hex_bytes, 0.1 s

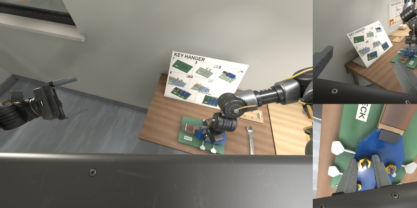R 274 684 189, 0 100 0, -23 0 97, 27. L -292 388 266, 89 7 46, 40 39 -83, 110. Base. Camera 744, 0 87 50, 100 0 0

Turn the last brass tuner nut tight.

8008008007FE7FF59AC0C800800800800800800000800800800
